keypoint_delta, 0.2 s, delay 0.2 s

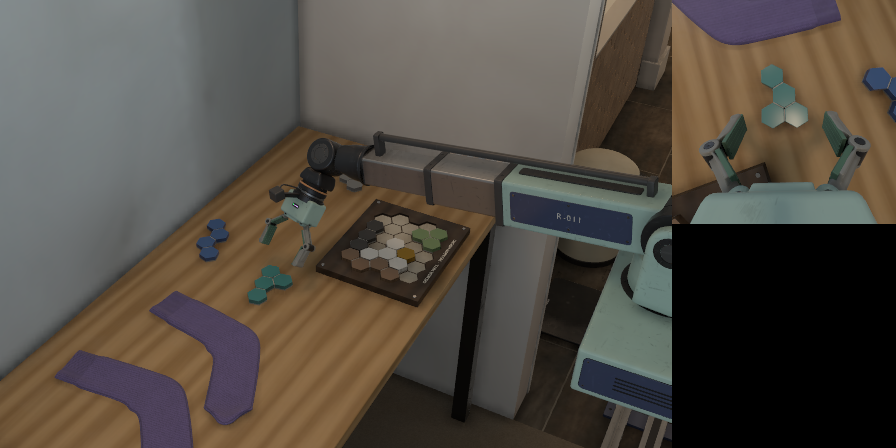R -112 1131 1439, -45 79 -42, -68 0 73, 94. Base. Camera 1194, 0 59 81, 100 0 0

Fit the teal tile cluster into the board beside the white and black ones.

R491527491
